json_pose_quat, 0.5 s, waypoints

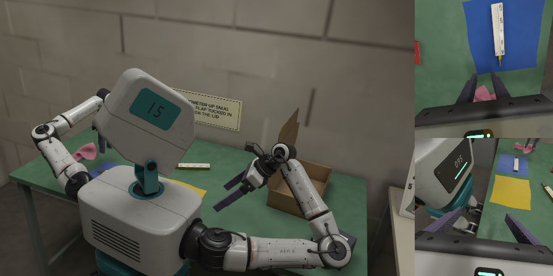R 289 -143 199, -21 62 -75, 97 22 -9, 128. L 430 532 99, -1 10 -99, -99 -10 0, 41. Camera -551 -519 901, 78 42 -47, 49 -87 5
{"right": {"position": [0.289, -0.143, 0.199], "rotation": [0.300, -0.597, -0.721, -0.183], "gripper": 0.128}, "left": {"position": [0.430, 0.532, 0.099], "rotation": [0.034, -0.742, 0.669, 0.040], "gripper": 0.041}}

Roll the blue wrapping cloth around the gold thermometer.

{"right": {"position": [0.285, -0.096, 0.175], "rotation": [0.138, -0.615, -0.771, -0.086]}, "left": {"rotation": [0.033, -0.742, 0.669, 0.040]}}
